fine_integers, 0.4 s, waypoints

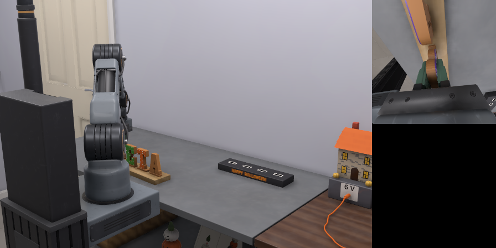R 409 357 97, 1 1 -100, 100 -6 1, 16. Base. Camera -773 -1086 679, 71 65 -26, 67 -74 -2
40937,35662,9673,-22825,-21517,-204,1572,0,0,0

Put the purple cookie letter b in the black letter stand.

44474,34905,12804,-25316,-18488,-240,0,15,-1,1
